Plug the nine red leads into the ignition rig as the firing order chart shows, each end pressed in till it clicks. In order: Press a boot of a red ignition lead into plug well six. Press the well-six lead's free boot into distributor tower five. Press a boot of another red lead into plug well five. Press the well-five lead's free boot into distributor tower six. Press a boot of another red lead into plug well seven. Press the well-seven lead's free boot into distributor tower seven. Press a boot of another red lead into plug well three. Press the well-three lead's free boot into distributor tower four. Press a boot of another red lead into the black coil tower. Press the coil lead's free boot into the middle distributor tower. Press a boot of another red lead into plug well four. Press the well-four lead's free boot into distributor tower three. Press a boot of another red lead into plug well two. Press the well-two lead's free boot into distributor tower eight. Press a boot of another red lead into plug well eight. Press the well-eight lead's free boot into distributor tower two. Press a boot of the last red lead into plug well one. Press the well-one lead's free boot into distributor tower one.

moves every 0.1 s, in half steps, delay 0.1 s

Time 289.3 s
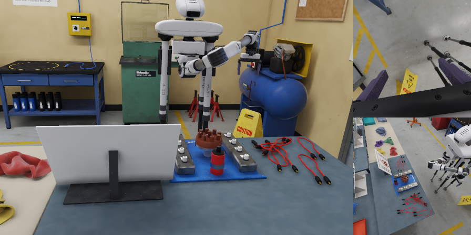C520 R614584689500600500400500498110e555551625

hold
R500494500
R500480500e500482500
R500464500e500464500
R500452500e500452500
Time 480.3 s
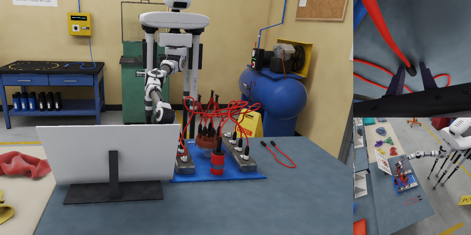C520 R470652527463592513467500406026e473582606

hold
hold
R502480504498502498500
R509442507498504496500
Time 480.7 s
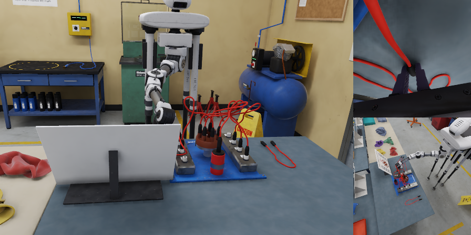C520 R470651527463592513466500406015e472581606

R525414520493510486500
R551408539488520473500e416448532
R570416556483528461500
R584422565479532453500
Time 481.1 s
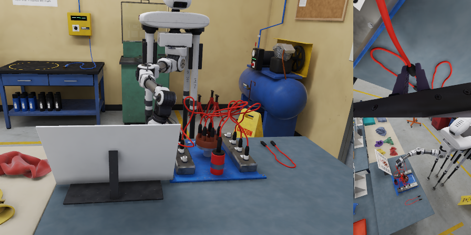C520 R480633534480598508455498411015e456572612

R593428566475532452500
R596428562471534454500e416510562
R604432551469534456500e437518552
R613438537467536458500e460524537
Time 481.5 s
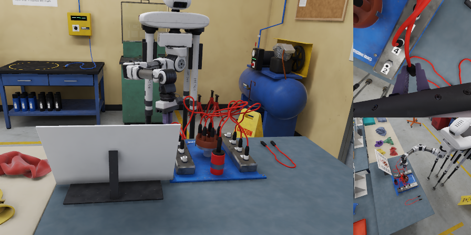C520 R499618546510599488435498424015e438574625

R621444518465534460500e483520517
R627454504466534466500
R627460486466532472500
R626466472468530476500
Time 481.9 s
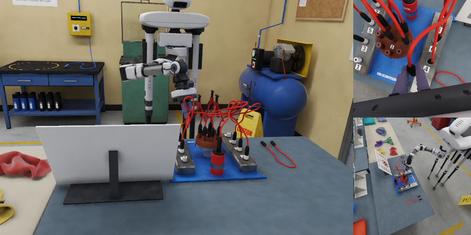C520 R521609548526590463419499441015e437576627

R626472464469528480500e561506452
R625476458469528482500e575502447
R604488461469528486500e573504453
R566508470473524490500
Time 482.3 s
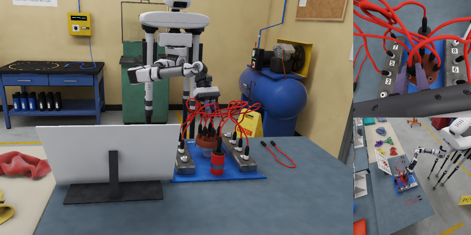C520 R549603540526574437408500461015e453578614

R529528480480516493500
R505542492490508497500
R496542500
R496524502500500500500
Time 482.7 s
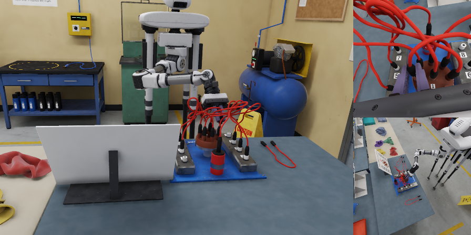C520 R552610537523567429405500469015e456584614

hold
hold
R500510496496500498500
R502518496494500496500e494514506
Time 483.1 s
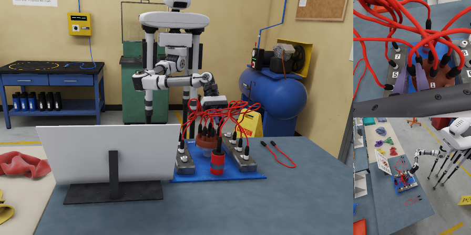C520 R552611537523567429405500469015e456585614

R502522498494500498500e492512507
R500518500
R500520500
R500524500
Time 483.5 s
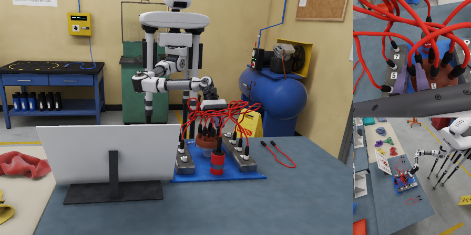C520 R552615537524564427405500469015e455588615

R500528498
R502532496
R502526496
hold
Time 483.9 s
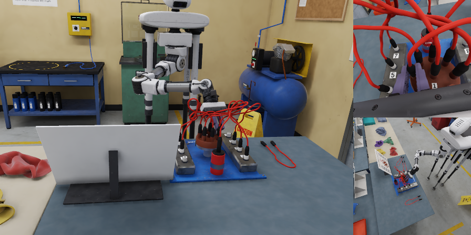C520 R552619537524563426405500469015e455591616

R500506498
R500498500
R500496500
hold
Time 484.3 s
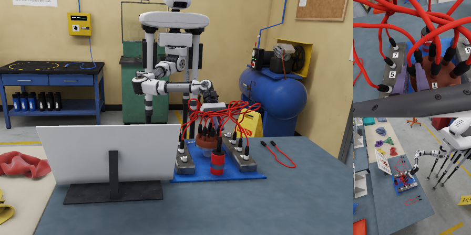C520 R552619537524564427405500469015e455591616

hold
R500496500500500500510
hold
hold
hold
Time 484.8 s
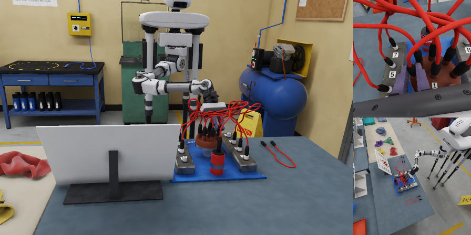C520 R552618537524564427405500469024e455590615

R495490514
R486470535502498502500e478478507
R465452550510492505500e455454517
R439444554525480510500e444436526
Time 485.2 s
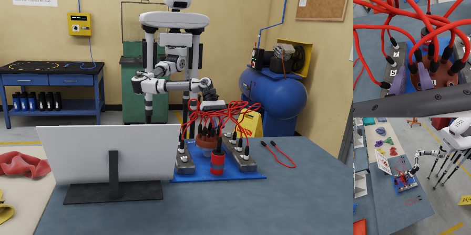C520 R551615540524564427405500468025e453589616

R411460544537470518500e432440539
R385494526546462523500e439456542
R368522511548460527507e454468535
R362532505546460529500e468470526
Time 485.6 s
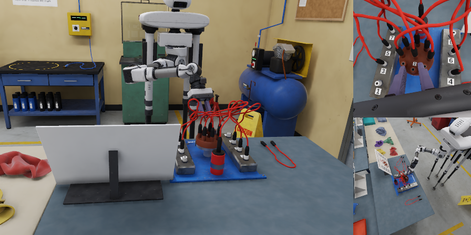C520 R534608549527581449413498451025e441577623

R360534503542460531500
R360532503540460535500
R362532505539460540500
R362532505535460544500
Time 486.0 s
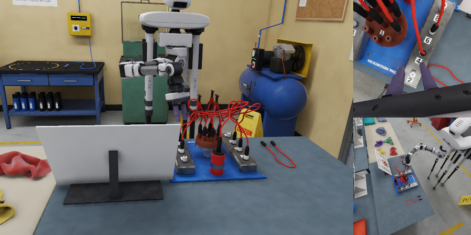C520 R502615550514598487433500425032e437571626

R362534505531460546500e511460491
R360534505527460546500e508462495
R360532505523462549500e508472493
R360532503521462551500e504476500
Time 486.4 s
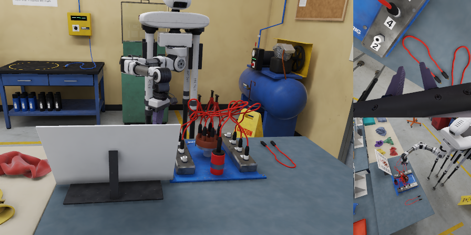C520 R478621551488599506454500411032e438565625

R360532503518460553500
R360532505514460553500
R374538504509462551500e485490517
R396552503505464546500e489498511
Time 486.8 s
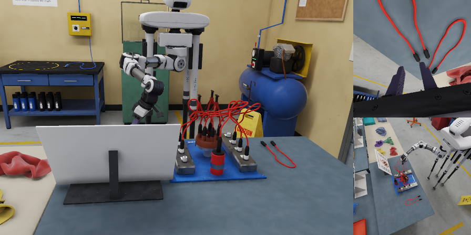C520 R449628552452587509481500402032e437562626

R430562503502472536500
R468564500499484522500
R492550499499492510500
R500524500
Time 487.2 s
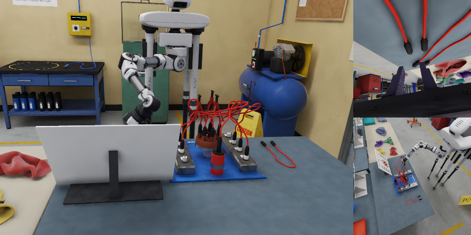C520 R434640553431572500500500400032e436564627

R500506500
hold
hold
R496524502500504504500
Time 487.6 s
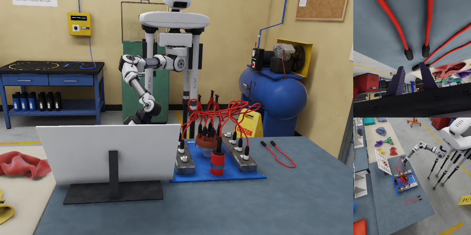C520 R434643552430571499501500400032e436566627

R492544503501506508500
R492548503
R494534500500502502468
R496518500
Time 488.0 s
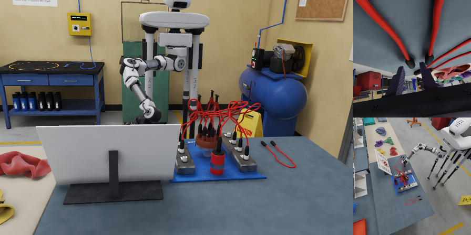C520 R433650553427569501498500400032e438571625

hold
hold
hold
hold
